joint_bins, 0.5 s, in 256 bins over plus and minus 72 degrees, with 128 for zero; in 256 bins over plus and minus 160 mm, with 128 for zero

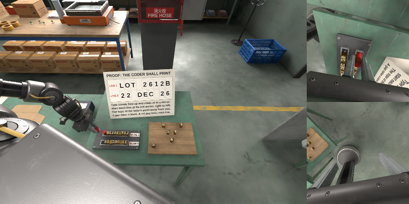R joints -34 145 34 124 -53 27 165, 441 -317 395, 0 0 -100, 0 -100 0, 110. L joints 56 89 -100 114 -36 -4 42, 292 486 81, 13 -27 -95, 90 44 0, 17. Torso joints 911. Base. Head 28 50. Camera 118 36 742, 57 30 -77, 47 -88 0

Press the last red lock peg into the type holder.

128 128 128 128 128 128 128 255 122 126 125 139 136 115 131 20 128 128 128 128 128 128
